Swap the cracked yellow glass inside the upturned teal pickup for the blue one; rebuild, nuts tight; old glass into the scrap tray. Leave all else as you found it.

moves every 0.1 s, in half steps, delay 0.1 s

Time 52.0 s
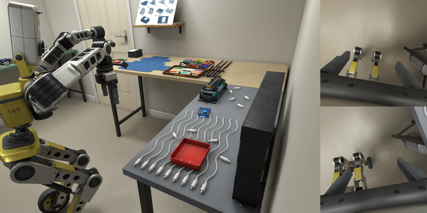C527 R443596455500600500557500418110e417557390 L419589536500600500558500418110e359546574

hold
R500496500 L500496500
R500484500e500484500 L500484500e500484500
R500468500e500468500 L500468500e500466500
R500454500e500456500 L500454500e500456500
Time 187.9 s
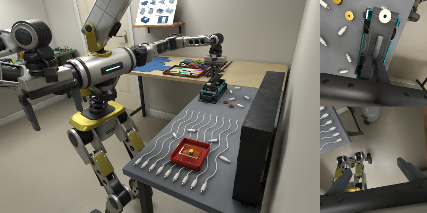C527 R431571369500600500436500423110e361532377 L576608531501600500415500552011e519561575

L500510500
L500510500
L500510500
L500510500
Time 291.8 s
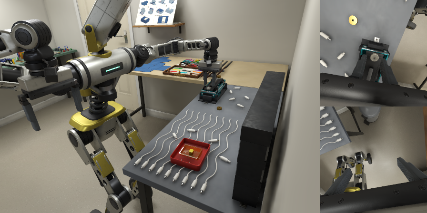C527 R431571369500600500436500423110e361532377 L565608509500600500413500549038e526567568

L515516450500478500500
L518536436500472500503
L522546427500468500505
L522548427500468498500
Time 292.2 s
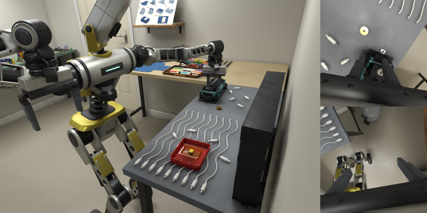C527 R431571369500600500436500423110e361532377 L569614496500600500405500531043e534579556

L518544434500470498500
L515534450500478498500
L509522466500486500500
L506510484498492500500
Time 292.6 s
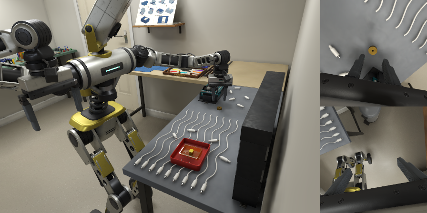C527 R431571369500600500437500423110e361532377 L572621485500600501401500514043e537586545

hold
L500500500
hold
L500504500500500500493
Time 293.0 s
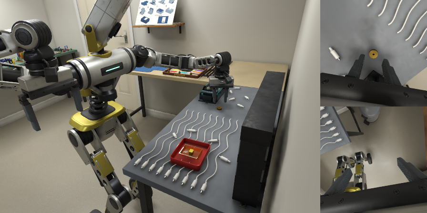C527 R431571369500600500436500423110e361532377 L572622484500600500401500513043e537586545

L500520500
L502538500
L502542500
L500534500
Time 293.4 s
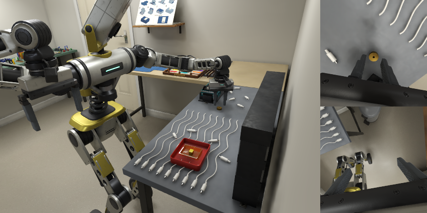C527 R431571369500600500436500423110e361532377 L572628484500600500401500512036e537588545

L500522500
L500514500
L500508500
hold
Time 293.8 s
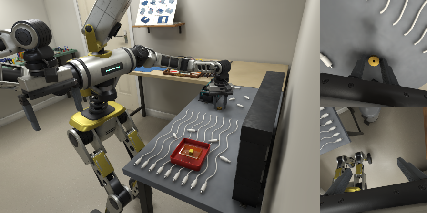C527 R431571369500600500436500423110e361532377 L572632484500600500401500513036e536589545

hold
L500498500500500500484
hold
L500500500
